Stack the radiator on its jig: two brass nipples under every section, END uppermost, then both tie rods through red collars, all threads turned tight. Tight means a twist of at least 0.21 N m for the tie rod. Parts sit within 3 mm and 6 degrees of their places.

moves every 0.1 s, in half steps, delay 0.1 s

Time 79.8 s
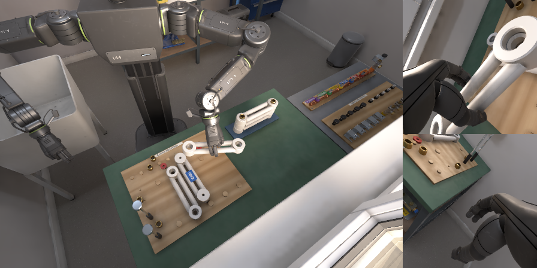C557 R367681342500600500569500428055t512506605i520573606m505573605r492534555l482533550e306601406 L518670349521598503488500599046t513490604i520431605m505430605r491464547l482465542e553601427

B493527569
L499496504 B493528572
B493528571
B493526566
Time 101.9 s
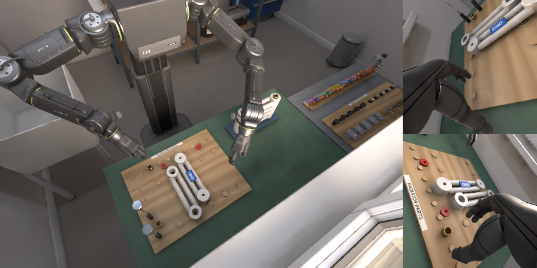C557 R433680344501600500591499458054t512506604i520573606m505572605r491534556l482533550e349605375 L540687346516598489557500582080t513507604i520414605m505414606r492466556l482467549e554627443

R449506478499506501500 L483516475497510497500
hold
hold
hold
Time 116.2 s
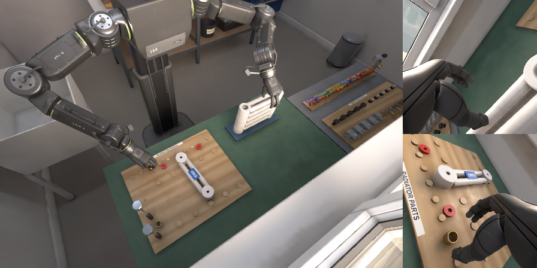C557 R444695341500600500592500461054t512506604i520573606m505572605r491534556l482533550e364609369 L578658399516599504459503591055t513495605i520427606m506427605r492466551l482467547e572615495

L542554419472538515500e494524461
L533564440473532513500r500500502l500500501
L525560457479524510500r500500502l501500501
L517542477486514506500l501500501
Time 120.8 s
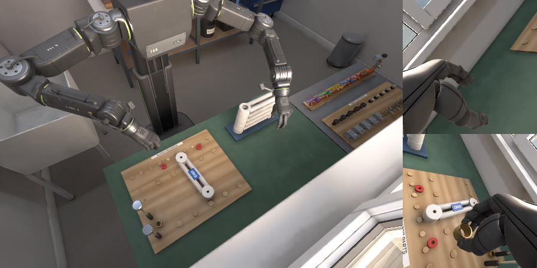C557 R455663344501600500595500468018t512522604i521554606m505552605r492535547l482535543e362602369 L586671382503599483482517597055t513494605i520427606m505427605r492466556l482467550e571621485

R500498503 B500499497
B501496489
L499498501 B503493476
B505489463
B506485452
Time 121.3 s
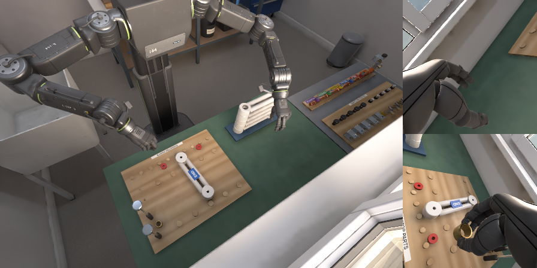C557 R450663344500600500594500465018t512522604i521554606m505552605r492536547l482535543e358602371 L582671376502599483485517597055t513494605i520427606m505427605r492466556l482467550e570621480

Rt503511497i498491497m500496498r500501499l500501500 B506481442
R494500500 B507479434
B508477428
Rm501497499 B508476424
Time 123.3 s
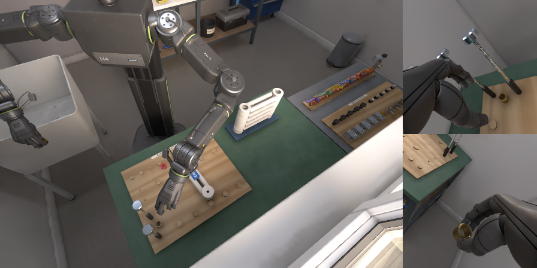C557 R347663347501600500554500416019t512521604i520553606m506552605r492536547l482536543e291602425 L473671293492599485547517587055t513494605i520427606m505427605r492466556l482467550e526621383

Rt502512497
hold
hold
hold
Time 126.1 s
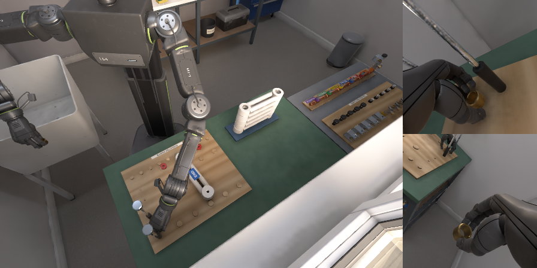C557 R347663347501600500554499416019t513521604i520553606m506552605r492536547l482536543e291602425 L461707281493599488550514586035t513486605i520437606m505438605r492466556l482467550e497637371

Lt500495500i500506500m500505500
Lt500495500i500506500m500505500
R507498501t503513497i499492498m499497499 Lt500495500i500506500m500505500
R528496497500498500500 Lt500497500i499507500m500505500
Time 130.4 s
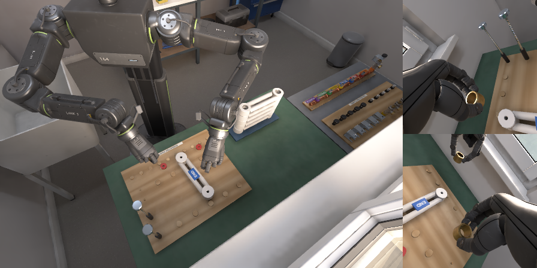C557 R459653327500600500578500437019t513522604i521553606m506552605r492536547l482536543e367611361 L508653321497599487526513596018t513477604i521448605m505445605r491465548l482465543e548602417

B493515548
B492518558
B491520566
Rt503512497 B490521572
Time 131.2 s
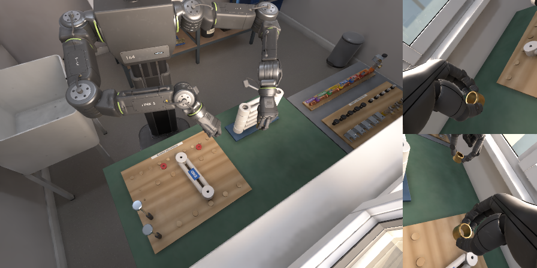C557 R515653357500600500595500468019t514521604i521554606m506552605r492536547l482536543e418611356 L564653369501599487490513599018t513477604i521448605m505445605r491465548l482465543e567602472

B490521569
B492519562
B493516553
B495513543
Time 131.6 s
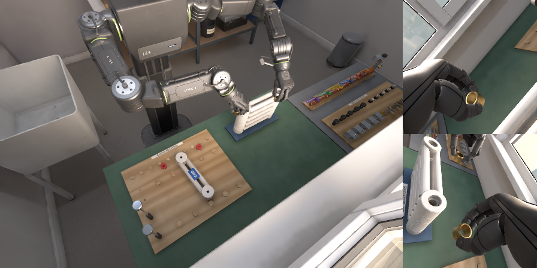C557 R542653383500600500599500489019t514521604i521554606m506552605r492536547l482536543e446611362 L587653405504599487470514594018t513477604i521448605m505445605r491464547l482465543e568602506

B496510532
B498506519
hold
hold
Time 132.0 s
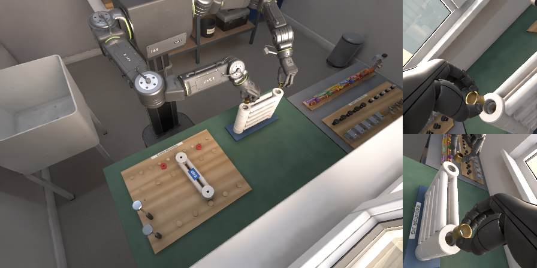C557 R553653398500600500600500499019t514521604i521554606m506552605r492536547l482536543e460611366 L596653424505599487461514591018t513477604i521448605m505445605r491464547l482465543e567602522

hold
hold
hold
R499512501 L496518501
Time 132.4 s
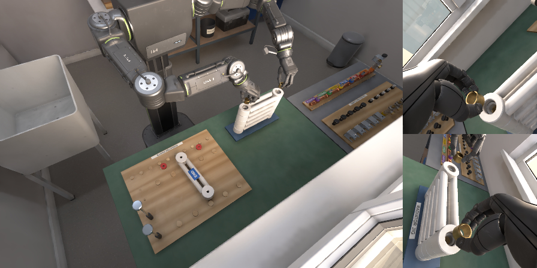C557 R552653397500600500600500499019t514521604i521554606m506552605r492536547l482536543e460611367 L595653423505599488461513591018t513477604i521448605m505445605r491464547l482465543e567602522

R497526497 L491536497
R496536493 L490546496
R496536496 L491542497
R496532499 L494526500
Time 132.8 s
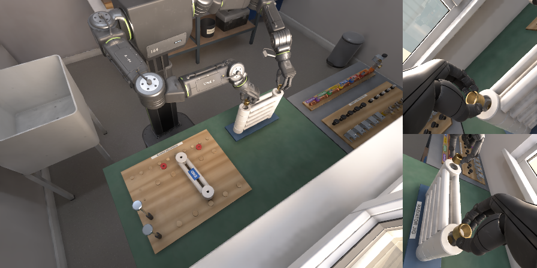C557 R553656397500600500600500499019t514521604i521554606m506552605r492536547l482536543e460613367 L595658423505599488461513591018t513477604i521448605m505445605r491464547l482465543e567604522

R497526503 L496512501
R496516501
hold
Rt501513497
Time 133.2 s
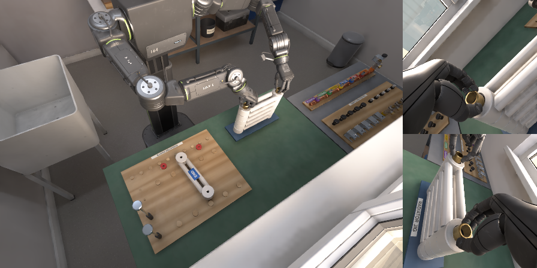C557 R552661396500600500600500499019t513521604i520554606m506552605r492536547l482536543e459616367 L595661423506599488461514591018t513477604i521448605m505445605r491464547l482465543e567604521

R497502503t501515496i498490497m500496499
Rt502516496i498489497
Rt502512497i498491498m500497500
hold
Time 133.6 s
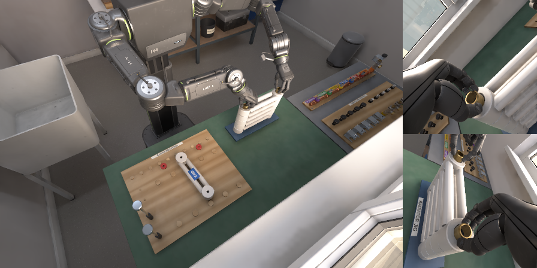C557 R552662397500600500600500499019t513522604i520554606m506553605r492536547l482536543e459616367 L595661423505599488461514591018t513477604i521448605m505445605r491464547l482465543e567604521

Rm499497499
R499498501
hold
hold
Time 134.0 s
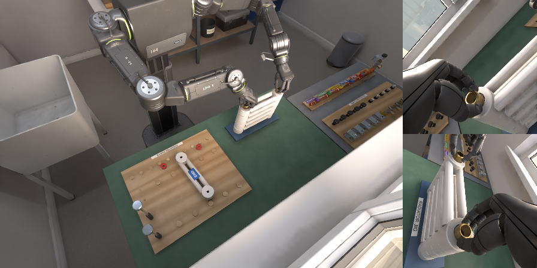C557 R552662397500600500600500499019t513522604i520554606m505553606r492536547l482536543e459616368 L595661423505599488461514591018t513477604i521448605m505445605r491464547l482465543e567604521

L497500500
L497500497
hold
hold
hold
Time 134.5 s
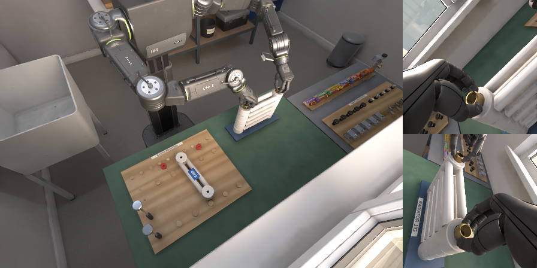C557 R553662397500600500600500499019t513522604i520554606m505552606r492536547l482536543e459616368 L595661422505599488461513591018t513477604i521448605m505445605r491464547l482465543e567605521

hold
Rt501506499i499495499m500498500 Lt501493499i499503499m500504498
R496496501t500499500i500499500m500499500 L497496500t500501500i500501500m500501500
Ri500501500m500501500 L496494501i500499500m500499500
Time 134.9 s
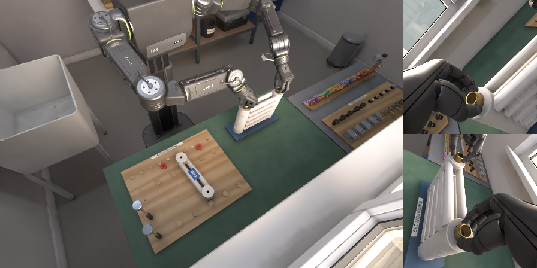C557 R553662397500600500600500499019t513522604i520554606m505553606r492536547l482536543e459616368 L595661422505599488461513591018t513478604i521448605m505445605r491464547l482465543e567605521

R497492500t500499500i500502500m500502500 L494490500t500501500i500498500m500498500
R497480500t500499500i500502500m500503500 L491470497t500501500i500497500m500497500
R493466499t500497500i500503500m500503500 L487452490500502500500t500502500i500497500m500497500
R471460486500494500500t500492500i500509499m500509500r500499503l500498502 L467454465501516499500t500508500i500489500m500492500r500501503l500500502
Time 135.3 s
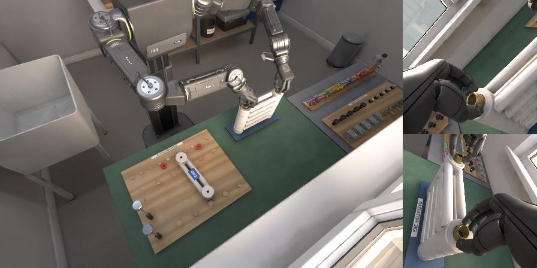C557 R553660397500600500600500499023t513520605i520556607m505554606r492536547l482536543e459616367 L594660422505599488461514591023t512480604i521446605m505443605r491464547l482465543e567604521

R447464471500488500500t500488500i500513499m500514500l500499502 L444470437503532497500t500513500i500484500m500487500l500501503
R426482456500482500500t500485500i500516499m500517499r500498506l501498504e430490452 L424486415506542497500t500516500i499482500m500484500r500502504l500502505
R414504451501480499500t500486500i500514499m500515499r500499504e417498451 L413496403507546496500t500510500r500501504
R414530453501480499500t500492500l500500501 L412502401506548494500r500500503l500500503
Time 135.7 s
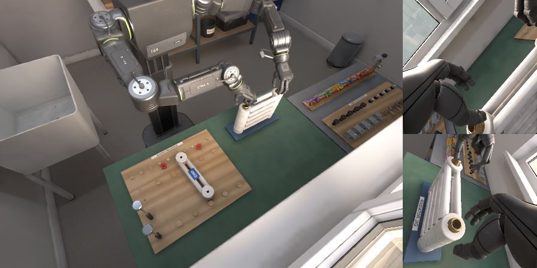C557 R546655393500600500600500504048t512508605i520570606m505569606r492535550l482534545e453613362 L587654414505599488474512596049t512492605i521430606m505430605r491466550l482466546e569607515

R419552458500482500500r500500502l500500501 L413506403504548496500i500498500r500499503l501500501
R427568460500478500500l500500501 L416512408504548496500r500500502l501500501
R434578464500474500500r500500502 L421518412506548497500l501500501e505528397
R440584467500472500500l500500501 L425530419504548496500r500500501l500500501
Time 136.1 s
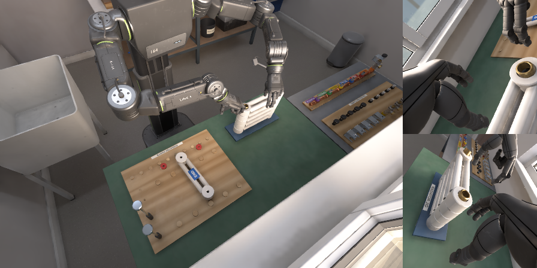C557 R533662385501600500599499516065t512500605i520578605m505578605r492534554l482533547e439616356 L573655397504599491502509600060t512497604i520424606m505424605r492466554l482467549e572614499

R443586470500472500500l500500501 L429540423504546496500r500500501
R444590471500474500500l500500501 L437556430504546496500
R449592473501476499500l500500501 L442568436506546494500
R450590474501478499500r500499501 L447582443506548494500
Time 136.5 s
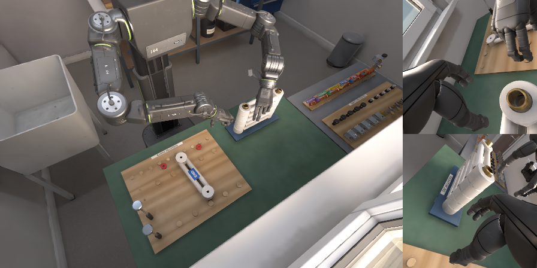C557 R523677380501600500595499532065t512500605i520578605m505578605r492534555l482533549e429622355 L561662384504600493530505595060t512497604i520424606m505424605r492466555l482467550e571619483

R454586475500480500500l501500501 L452590451504546496500
R461572479500484500500 L464586462503540497500
R471554486500488500500 L474572475503530497500
R483530495500492500500 L484544488501518499500
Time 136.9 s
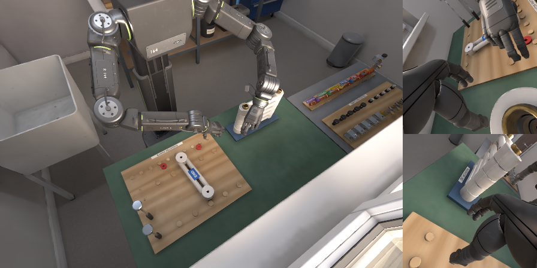C557 R516692375502600501590498543065t512500605i520578605m505578605r492533556l482533550e424628357 L553676375505600495554501584060t512497604i520424606m505424605r492466555l482467550e566626469

R491512497
L497504500
hold
hold
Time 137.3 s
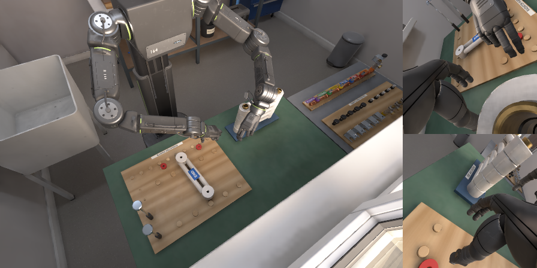C557 R514696374501600501589498546065t512500605i520578605m505578605r492533556l483533550e423630357 L551682373505600496561501579060t512497604i520424606m505424605r492466555l482467550e564629465

hold
hold
L500498503
hold
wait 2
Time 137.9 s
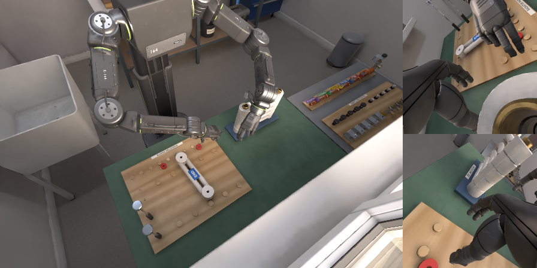C557 R514696374501600501589498546065t512500605i520578605m505578605r492533556l483533550e423630357 L551682373505600496561501579060t512497604i520424606m505424605r492466555l482467550e564629465

B500499499
B500492490
B501479473
B501466455
B500457443
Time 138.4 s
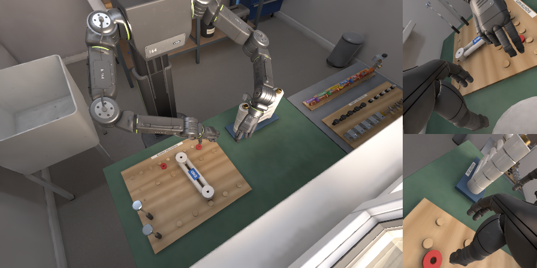C557 R508695371501600501590499543065t512500605i520578605m505578605r492533556l483533550e416630356 L546682368504600495564501577060t512497604i520424606m505424605r492466555l482467550e561629459

B499452438
B500454441
R503496508 L503496508499500499500 B500462450
B500474465
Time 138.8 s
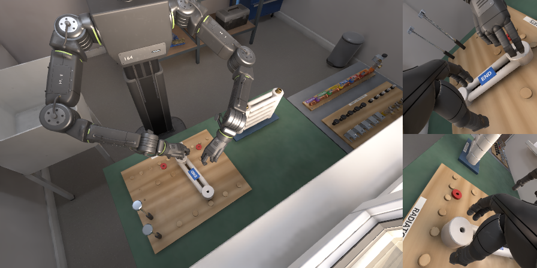C557 R472696349502600501596498527065t512500605i520578605m505578605r492533556l483533550e380630352 L508682339504600495576500565060t512497604i520424606m505424605r492466555l482467550e541629428

L510500507 B500488484
hold
hold
hold
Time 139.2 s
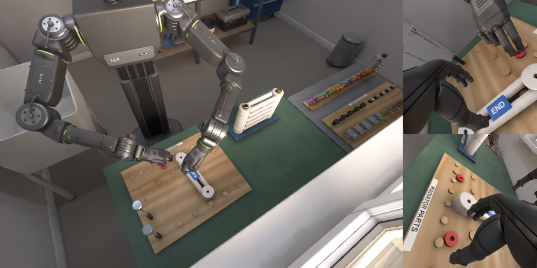C557 R459696344502600501598498521065t512500605i520578605m505578605r492533556l483533550e367630352 L495682332504600494580500560060t512497604i520424606m505424605r492466555l482467550e533629418

hold
hold
hold
hold
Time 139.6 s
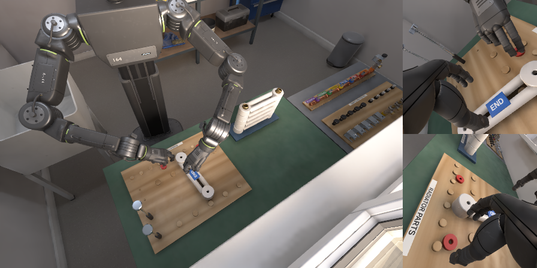C557 R460696344502600501598498521065t512500605i520578605m505578605r492533556l483533550e368630352 L496682332504600494580500560060t512497604i520424606m505424605r492466555l482467550e533629418

hold
hold
hold
hold
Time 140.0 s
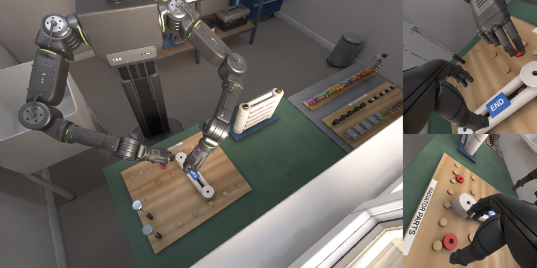C557 R460696344502600501598498521065t512500605i520578605m505578605r492533556l483533550e367630352 L496682332504600494580500560060t512497604i520424606m505424605r492466555l482467550e533629418

L494518500500498500500
L493540499
L493570499
L497590500
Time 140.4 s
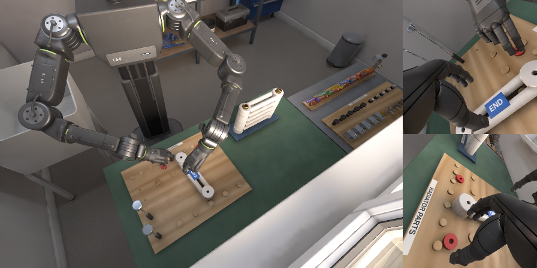C557 R460696344502600501598498521065t512500605i520578605m505578605r492533556l483533550e367630352 L495685332504600494580500560060t512497604i520424606m505424605r492466555l482467550e532630418

L499592501
L499580504
L499564504
L500548503
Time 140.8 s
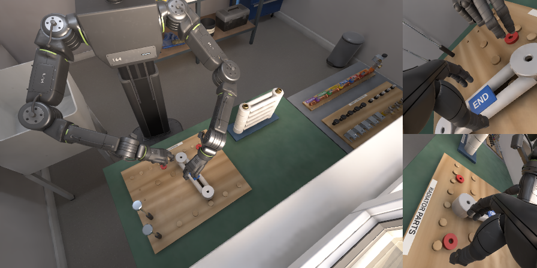C557 R460696344502600501598498521065t512500605i520578605m505578605r492533556l483533550e367630352 L495700332504600495580501560060t512497604i520424606m505424605r492466555l482467550e527636417

L499530501
hold
hold
hold
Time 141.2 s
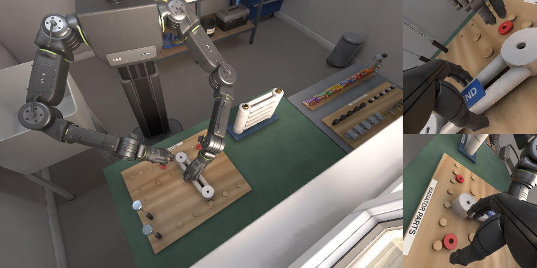C557 R460696344502600501598498521065t512500605i520578605m505578605r492533556l483533550e367630352 L495706332504600494580501561060t512497604i520424606m505424605r492466555l482467550e524639416

hold
L500498503t500495500i500504500m500505500
hold
Lt500495500i500504500m500505500
Lt500495500i500504500m500505500
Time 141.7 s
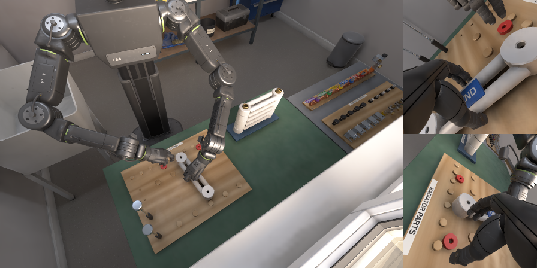C557 R460696344502600501598498521065t512500605i520578605m505578605r492533556l483533550e367630352 L495706332504600494580500561052t512493604i520428606m505428605r492466555l482467550e524639416

Lt500495500i500504500m500501500
Lt500499500i500499500
Lt501491500i500503500m500505499r500500499
Lt501481497i499508499m500510498r500500497l501500498
Lt502475496i499512499m500513498
L499494501i499512499
L497474503499500499500t502476495i499513499m499514497r500500498l501500498
